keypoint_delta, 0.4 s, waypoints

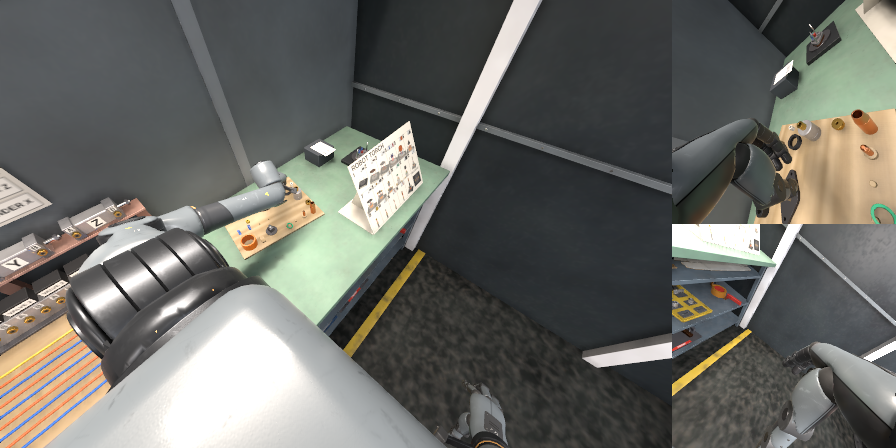R 308 710 -16, 0 100 1, 64 -1 77, 96, tips 17 -13 122, 29 106 123, 6 107 125, -18 107 121. L -228 623 644, -23 97 5, -11 3 -99, 21, tips 17 -28 123, 25 -65 124, 6 -66 124, -13 -40 67. Base. Head 40 52. Camera 1544, 0 78 62, 100 0 0

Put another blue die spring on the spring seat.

R500500500t500500500i500500500m500500500r500500500 L432516461523502487481499470t500500500i500500500m500501500r500500500 B500500500
